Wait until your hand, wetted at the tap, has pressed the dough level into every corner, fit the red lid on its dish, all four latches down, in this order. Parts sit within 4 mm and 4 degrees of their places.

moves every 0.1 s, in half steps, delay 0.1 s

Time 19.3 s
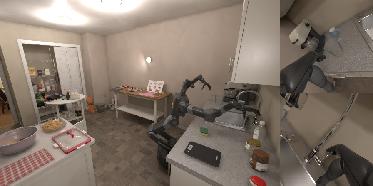C515 R780639540547588492587452485096t515488623i521605624m503611624r487607622l472604602e664627521 L760611727500600500402500521096t515512623i521394624m504394625r487393622l472396602e692613774

R499470497i499500500m501491502
R498440499m501491502
R473424516i499502499m501493501e496468502
R441438538m500499500e474472492
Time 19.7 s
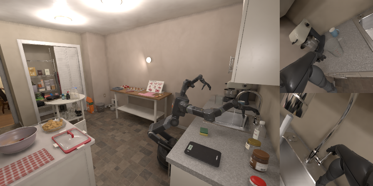C515 R780635541546588492587453485096t515488623i521605625m504604626r487607622l472604602e665625521 L760612727500600500402500521096t515512623i521394624m504394625r487393622l472396602e692613773

R422474564m499503500
R420504577i501501500m499504499
R435538587
R457562591
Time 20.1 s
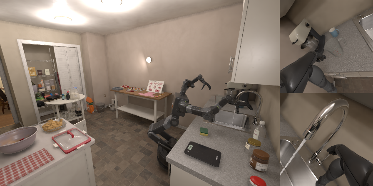C515 R767628551547588492587452485096t515488623i521606624m504605626r487607622l472604602e659622519 L759611727500600500402500521096t515512623i521394624m504394625r487393622l472396602e692613773

R474580591
R484584590
R487586589
R486580582
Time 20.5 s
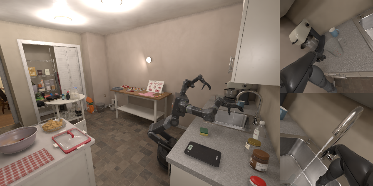C515 R761642568547588492587453485096t515488623i521606624m504606625r487607622l472604602e662626520 L760611727500600500402500521096t515512623i521394624m504394625r487393622l472396602e692613773

R491554554
R498522521
R503502499
R504498493
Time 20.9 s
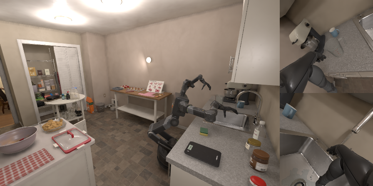C515 R760653579547588492587453485096t515488623i521606624m504606625r487607622l472604602e669630523 L760612727500600500402500521096t515512623i521394624m504394625r487393622l472396602e692613773

hold
R504498493
R503498495
R503498495
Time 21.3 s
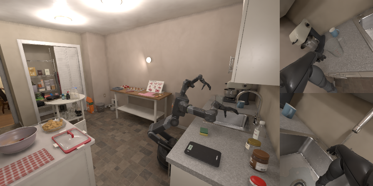C515 R761653579546588492587453485096t515488623i521606624m504606625r487607622l472604602e669630523 L760611727500600500402500521096t515512623i521394624m504394625r487393622l472396602e692613773

R503498495
R503498495
R503498495
R503498495
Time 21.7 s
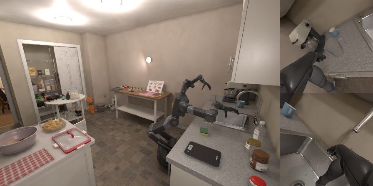C515 R762653578546588492587453485096t515488623i521606624m504606625r487607622l472604602e669630523 L760611727500600500402500521096t515512623i521394624m504394625r487393622l472396602e692613773

R503498495
R503498495
R502498497e500492500
R502498497
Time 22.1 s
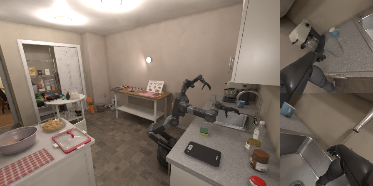C515 R763653577546588492587453485096t515488623i521606624m504606625r487607622l472604602e669630523 L760611727500600500402500521096t515512623i521394624m504394625r487393622l472396602e692613773

hold
R499496497
hold
hold
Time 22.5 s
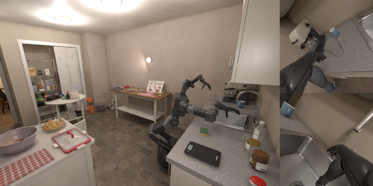C515 R764653577546588492587453485096t515488623i521606624m504606625r487607622l472604602e669629523 L760611727500600500402500521096t515512623i521394624m504394625r487393622l472396602e692613773

hold
hold
hold
R495498497
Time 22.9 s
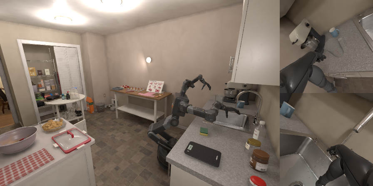C515 R764653577546588492587453485096t515488623i521606624m504606625r487607622l472604602e669629523 L760611727500600500402500521096t515512623i521394624m504394625r487393622l472396602e692613773

hold
hold
hold
hold
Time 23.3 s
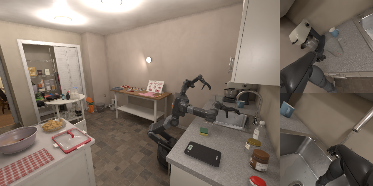C515 R764653576546588492587453485096t515488623i521606624m504606625r487607622l472604602e669629523 L760611727500600500402500521096t515512623i521394624m504394625r487393622l472396602e692613773

hold
R495478463
R494458426
R495444399
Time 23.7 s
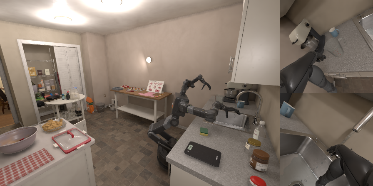C515 R764652575546588492587453485096t515488623i521606624m504606625r487607622l472604602e668629522 L760612727500600500402500521096t515512623i521394624m504394625r487393622l472396602e692613773

R501448400
R516458410
R531468427
R544480445
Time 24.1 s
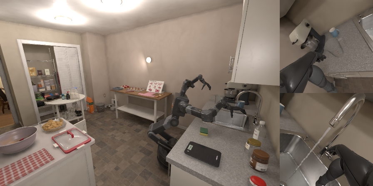C515 R764643556546588492587453485096t515488623i521606624m504606625r487607622l472604602e657627518 L759611727500600500402500521096t515512623i521394624m504394625r487393622l472396602e692613773

R546486459
R543488468
R536490471
R533490472
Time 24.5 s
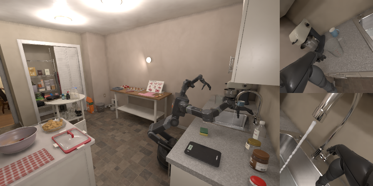C515 R773640547546588492587453485096t515488623i521606624m504606625r487607622l472604602e660626519 L760611727500600500402500521096t515512623i521394624m504394625r487393622l472396602e692613773

R533490472
R534490470m499502500e519490510
R533492472m499503500
R523494479m498503500r500504499
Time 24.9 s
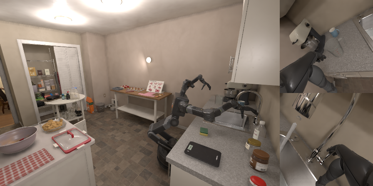C515 R780638542546588492587453485096t515488623i521606624m505604625r487604622l472604602e664626521 L759611727500600500402500521096t515512623i521394624m504394625r487393622l472396602e692613773

R512496489m497505499r501504499
Rm497508499
Rm496510498r502505498
Rm495512498r502506498
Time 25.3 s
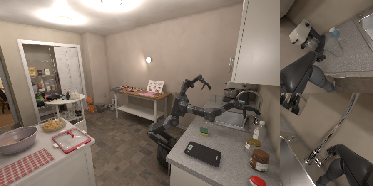C515 R782638540547588492587453486096t515488623i521606624m507600626r486604622l472604602e666625522 L759611727500600500402500521096t515512623i521394624m504394625r487393622l472396602e692613773

Rm495513498r503507498
Rm494514497
R497498493m494515497r503507498
R463494505m493516497r504507498
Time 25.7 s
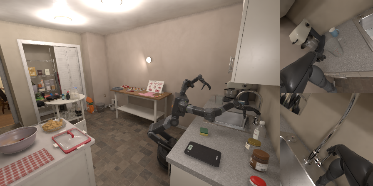C515 R782638540547588492587452486096t515488623i521606624m507600626r486605622l472604602e666625522 L759611727500600500402500521096t515512623i521394624m504394625r487393622l472396602e692613773

R427486519m493516496
R400478535502500504500m492511497
R395476550503500509500m500497501r499497500
R405476564506500516500m502491502r499496501
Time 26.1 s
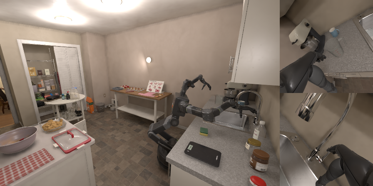C515 R772636544546588492587453485096t515488623i521606624m501617623r489612620l472604602e658625518 L760612727500600500402500521096t515512623i521394624m504394625r487393622l472396602e692613773

R419478576508502524500m503490502r499496501
R431480586511502531500m503494501
R437480592511500534500e533454519
R438480593510500535500
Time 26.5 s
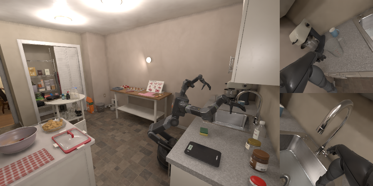C515 R756632557534594496592466482096t515488623i521606624m503607625r488607621l472604602e656621518 L759611727500600500402500521096t515512623i521394624m504394625r487393622l472396602e692613773

R438480593510500535500
R440482595512500537500
R444484588511500534500
R461488558506500523500
